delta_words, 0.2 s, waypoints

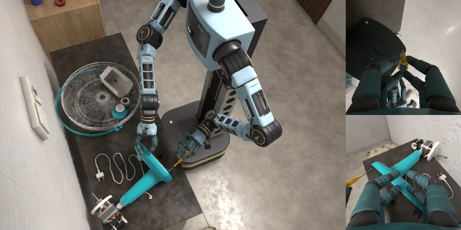R -64 1265 494, -5 70 -71, -100 1 8, 14, tips 19 -15 131, 19 15 131, -19 15 131, -19 -14 131. L 96 1299 492, -66 21 -72, 38 -73 -56, 6, tips 18 10 131, 19 -12 131, -19 -5 130, -19 5 130. Camera 2234, 4 88 47, 100 -4 0

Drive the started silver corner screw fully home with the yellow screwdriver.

R left 1 down 4 tipaway 0 open 1t500500500i500500500m500500500r500496502 L left 4 down 7 away 2 tipnear 20 cw 4 tipright 18 close 6t500477487i502535477m500530478r500469477
